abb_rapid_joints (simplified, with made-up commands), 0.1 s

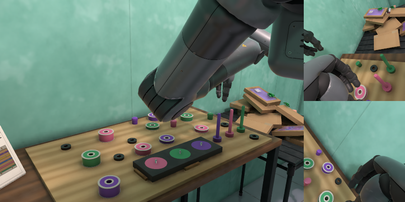R joints 16 32 -5 110 34 -82 5, 595 -287 244, 0 -1 -100, 96 27 0, 24, tips 17 25 123, 25 65 125, 6 66 125, -13 40 67. L joints 41 8 -70 103 16 -76 44, 419 -200 187, 0 2 -100, -71 71 1, 24, tips 17 -25 124, 25 -65 125, 6 -66 125, -13 -40 67. Torso joints 756. Camera -78 562 447, 72 -63 -31, -66 -75 0
T_ROB_R: MoveAbsJ [16.1,32.0,-4.9,109.7,34.2,-81.9,4.9], v10, fine, tool0;
T_ROB_R: g_MoveTo 24.0;
T_ROB_R: Set_thumb [17.2,25.0,123.4];
T_ROB_R: Set_index [25.2,65.4,124.7];
T_ROB_R: Set_middle [5.6,65.6,124.6];
T_ROB_R: Set_ring [-13.1,40.4,66.6];
T_ROB_L: MoveAbsJ [40.6,8.1,-69.8,102.7,15.7,-76.0,43.8], v10, fine, tool0;
T_ROB_L: g_MoveTo 24.1;
T_ROB_L: Set_thumb [17.1,-24.9,123.7];
T_ROB_L: Set_index [25.2,-65.5,124.7];
T_ROB_L: Set_middle [5.6,-65.6,124.5];
T_ROB_L: Set_ring [-13.1,-40.4,66.7];
Set_torso [756.3];

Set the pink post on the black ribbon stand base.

T_ROB_R: MoveAbsJ [16.2,31.9,-4.9,109.7,34.2,-82.0,5.0], v10, fine, tool0;
T_ROB_R: g_MoveTo 19.8;
T_ROB_R: Set_thumb [17.2,27.0,123.4];
T_ROB_R: Set_index [25.2,66.4,124.7];
T_ROB_R: Set_middle [5.6,64.6,124.5];
T_ROB_R: Set_ring [-13.1,40.4,67.6];
T_ROB_L: MoveAbsJ [43.6,1.8,-71.7,92.4,17.7,-69.8,41.3], v500, fine, tool0;
T_ROB_L: g_MoveTo 18.9;
T_ROB_L: Set_thumb [17.1,-27.9,123.7];
T_ROB_L: Set_index [25.2,-66.4,124.7];
T_ROB_L: Set_middle [5.6,-64.6,124.5];
T_ROB_L: Set_ring [-13.1,-39.4,66.7];
